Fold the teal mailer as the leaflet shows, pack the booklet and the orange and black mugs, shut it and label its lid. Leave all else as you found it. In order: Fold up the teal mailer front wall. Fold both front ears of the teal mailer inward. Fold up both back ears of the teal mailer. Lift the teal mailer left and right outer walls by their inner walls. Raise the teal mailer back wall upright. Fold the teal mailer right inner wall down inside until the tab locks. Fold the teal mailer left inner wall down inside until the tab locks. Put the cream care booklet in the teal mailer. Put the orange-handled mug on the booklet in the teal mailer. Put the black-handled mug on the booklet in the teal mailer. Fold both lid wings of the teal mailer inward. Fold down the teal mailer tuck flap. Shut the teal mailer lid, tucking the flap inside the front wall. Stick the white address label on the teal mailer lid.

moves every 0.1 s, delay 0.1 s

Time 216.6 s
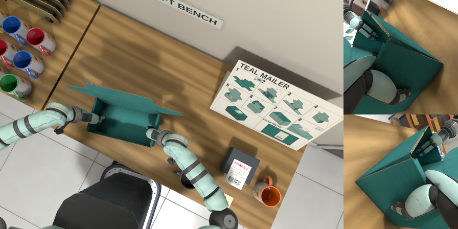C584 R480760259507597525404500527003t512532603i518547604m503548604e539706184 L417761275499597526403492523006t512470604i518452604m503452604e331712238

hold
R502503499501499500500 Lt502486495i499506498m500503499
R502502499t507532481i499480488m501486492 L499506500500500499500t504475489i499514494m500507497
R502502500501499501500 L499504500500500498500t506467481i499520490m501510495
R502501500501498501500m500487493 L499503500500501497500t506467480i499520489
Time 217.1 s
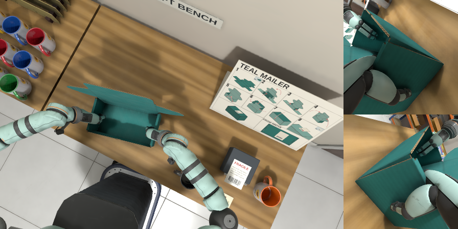C584 R480760259507597525404500527003t513532603i518547604m506548604e539706184 L417761275498596526403492522004t512469604i518453604m503452604e332712238

Ri499480489m497492496 L498502500500501497500t506465480i498521489m501511495
R501500500 L498501500500500497500t506465479
R501500500501499500500m500488493 L498500500500501496500
R501499500501498501500 L498498499500501495500
R504498499501499501500 L498497499
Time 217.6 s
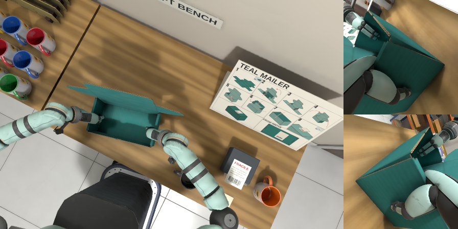C584 R480760259507597525403501525003t513532603i517547604m504548604e539706185 L417761275501597526403495523004t512469604i518453604m505453605e330712237

R507498497501502501500 L499496500500501496500
R510499495501503501500 L505496501500503495500
R512499495501503500500 L511497503500505496500i498522488m499513493
R512499496500503500500 L512497504499506497500
R509500497500502501500 L510497503499505497500
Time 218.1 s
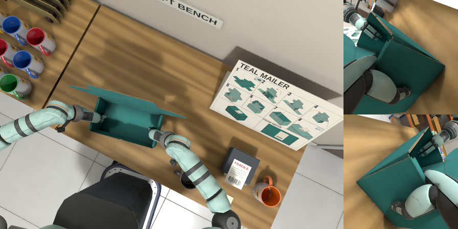C584 R483760258508596525404501528003t512532603i517548604m503548604e541706182 L420760276505597526403498526004t512469604i518453605m502452605e332713238

R505500497 L506497501500503497500
L502497500
hold
hold
R501499499t503517493i500489495m501493497 L499497499t503481492i499511495m503506497
R501497499t500499500i500499500m500499500 L499495499t500499500i500501500m500501500
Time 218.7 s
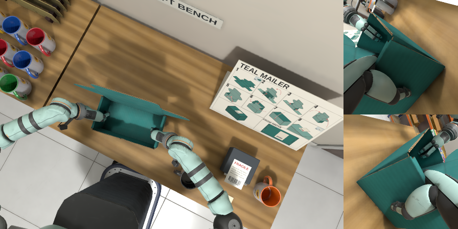C584 R484760257508597525404500530003t512532603i517548604m503548604e542705181 L423760277506597525404498529003t512469604i518453604m500453605e335713239

R501496499i500501500m500501500 L500494499t500501500i500499500m499499500
R501494499t500499500i499501500m499501500 L499492499t500501500i500498500m499498500
R500486499t500499499i500502499m500502499 L499485499t500501499i500498499m499498499
R500477499t500498500i500502500m500502500 L499478499t500502499i500498499m500498499
R500472499t500489500i500510500m500510500 L500473499t501509500i500491500m499491500
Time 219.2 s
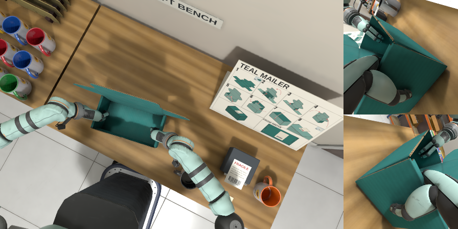C584 R485755257508597525405500530009t512529603i517551604m503551604e543704181 L423755277508597525404500529009t512472604i517450605m500450605e334711240

R500470499t501487501i500515501m500513501 L500470499t501513500i500485500m501487500
R500468496i500511501m500510501 L498468497t501511501i500488501
R500468492i500504501 L495467494i500494500m503494500
R501471487 L492470490i500499501
R502476484 L489476488m503500500
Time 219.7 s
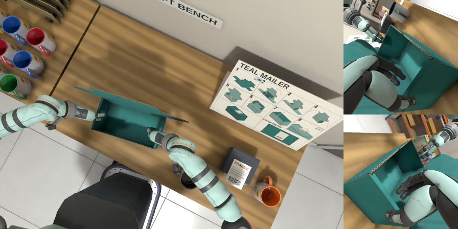C584 R485739255508596525404500530034t513517604i517563605m504563605e546694181 L421739275508596525404500529034t512484605i517437605m501438605e331703242

R502486489 L492486492
R501495496
hold
hold
hold
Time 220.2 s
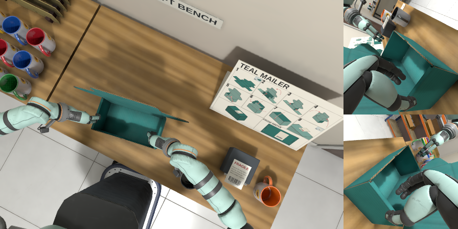C584 R486735252508597525404500530034t513516604i517562606m504563605e548690178 L419734273508597525404500529035t512485605i517437606m504438605e327698242

hold
L499498497
hold
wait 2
Rt500499500i500502500m500499500
Rt500494501i500508501m500491495
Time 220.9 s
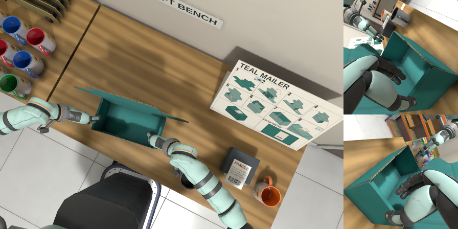C584 R486735252508597525404500530034t513516604i517562606m504563605e548690178 L418734273508597525404500529035t512485605i517437606m504438605e327698242

Rt500484501i498518501m500481483
Rt500477500i496521499m501476467
Rt500479498i496519497m502483463
Rm501493475
Rm501498488
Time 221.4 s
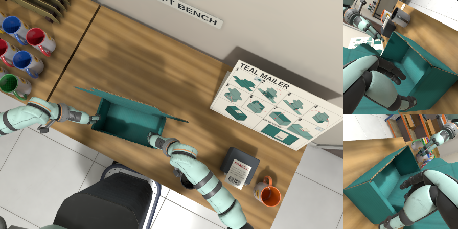C584 R486735252508597525404500530053t513495605i514583605m505538575e548690178 L418734273508597525404500529035t512485605i517437606m504438605e327698242

Rm500499496
hold
Rm500500499
hold
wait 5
R512497494499500500500t500503501i499496501 L494489494500499500500
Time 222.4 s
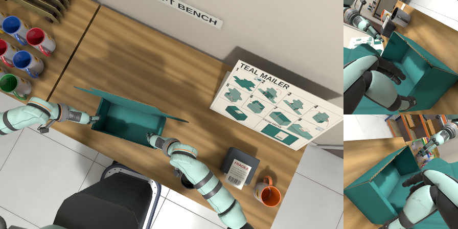C584 R486735252508597525404500530060t513490603i513589604m505536563e548690178 L418734273508597525404500529035t512485605i517437606m504438605e327698242

R525496489498501501500t500509499i499489497 L486480490499496501500
R536494485498501501500t500513495i500484490 L472479491497491501500
R543494482497500501500t500514489i500485487 L460482494495487500500
R546494480496501501500t500511489i500494493 L453485495494484501500
R546494480496501501500t500509498i500494500m500500499 L453487496494484501500
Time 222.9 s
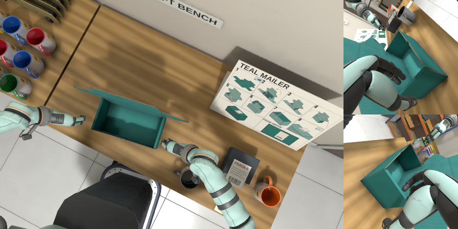C584 R503733245506598521405499530036t513505597i513570594m505536563e553686167 L404726269504598521401501514035t512485605i517437606m504438605e316689236

R544494477496501501500t500501497i500500498m500500499 L460489497495487501500
R543495474496501501500t500503498i500499500 L470491498496490501500
R540497469496500501500t501509496i502492497m500500498 L483494499497494501500
R537498465496500501500t500498499i500501498m500500501
R532499462496501501500t500500499i500500499m500500501
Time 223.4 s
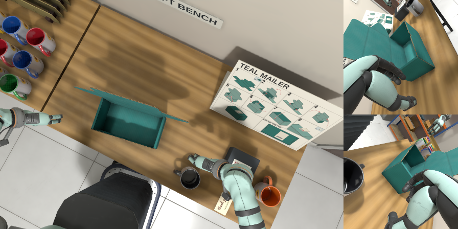C584 R526731230504599514405499532025t513513592i513565593m505537561e557678150 L388722268499599514400500495035t512485605i517437606m504438605e305675223

R528499459496501500500t500496499i499505499 L500499499
R524500455496501500500t500498498
R520500456496500501500t500498499
R513501468496500501500
R508501481
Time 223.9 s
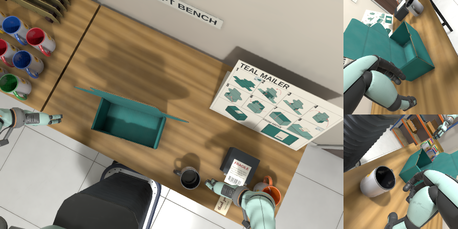C584 R540731208502600508406500533031t513509591i513569592m505536562e554663133 L388722268499599513400500495035t512485605i517437606m504438605e305675223

R505501487
R505501488499500500500
R505501487e498498495
R504501487499500501500e499503494
R504501487498500501500e499505492
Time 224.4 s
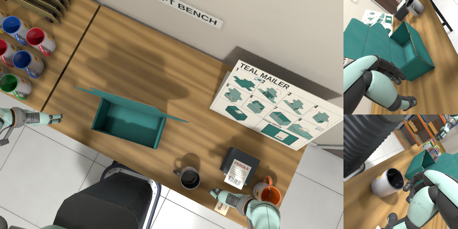C584 R543732201502600505406500533031t513509591i513569592m505536562e552657130 L388722268499599513400500495035t512485605i517437606m504438605e305676223

R506506483e500512487
R510517473498501500500e500528474
R514527467498501501500e500542470
R513536470498501501500e499545477
R509539477498500500500
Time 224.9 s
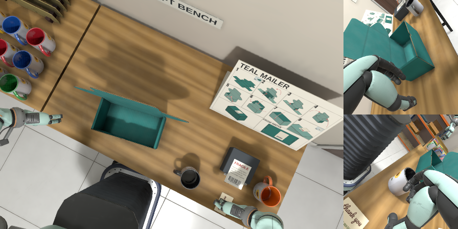C584 R549742189500600502406499534031t513509591i513569592m505536562e552669120 L388722268499599513400500495035t512485605i517437606m504438605e305676223

R505534484
R503523489499500500500
R501510495
hold
R499498499
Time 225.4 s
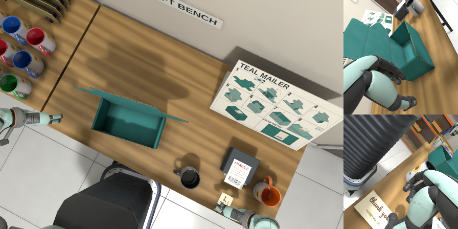C584 R551756182499600500406499534031t513509591i513569592m505536562e551682115 L388722268499599513400500495035t512485605i517437606m504438605e305676223

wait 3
L499499500
hold
hold
R501512500t500499501i500502502
R503525500t500494507i500508508
R503531501t500493508i500507508
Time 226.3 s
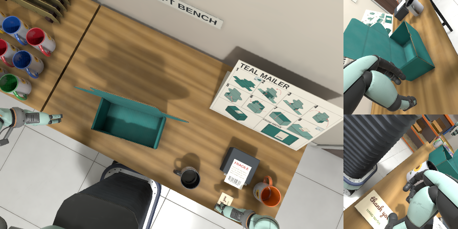C584 R552758182500600500406500534032t513509591i513570592m505536562e551684116 L388722268499599513400500495035t512485605i517437606m504438605e305676223

R503530501500500499500
R501521500
R500510499t500499501
hold
R499499499
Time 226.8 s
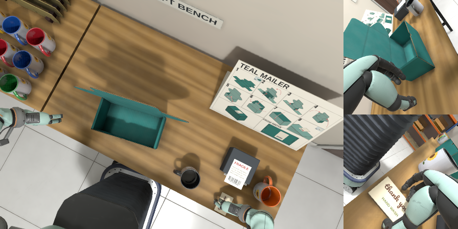C584 R553772183500600500406500534042t513502599i513577600m505536562e550696118 L388722268499599513400499495035t512485605i517437606m504438605e305676223

hold
hold
R500500500t500505494i500495494
R500502499
R499502499t500504494i500496494
R499501499t499504496i500496496
